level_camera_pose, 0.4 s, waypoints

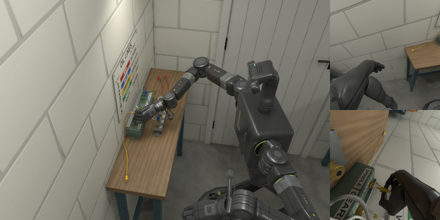R -171 1184 1196, -89 37 27, -31 -5 -95, 2, tips 19 35 107, 19 58 107, 7 46 63, -10 43 55, -22 42 51. L 131 1040 565, -3 94 34, 100 0 8, 96, tips 15 12 123, 21 -106 124, 4 -106 125, -13 -107 122, -28 -104 102. Base. Camera 1296, 0 69 73, 100 0 0
R457796549411537527469495405002t500500500i500500500m500500500r500500500l500500500 L533760391497594534600500508096t500500500i500500500m500500500r500500500l500500500 B500500500

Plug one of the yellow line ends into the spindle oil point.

R457799548411536527469494405000t501510495i501493497
